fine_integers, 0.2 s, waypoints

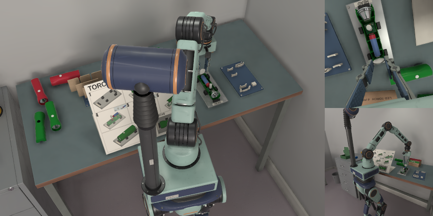R 513 -226 86, 1 0 -100, -18 98 0, 34. Base. Camera -670 190 1355, 61 -11 -79, -21 -98 -3
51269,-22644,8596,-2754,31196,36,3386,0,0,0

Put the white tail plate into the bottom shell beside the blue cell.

51269,-22644,8196,-2764,31169,28,2625,-3,3,1
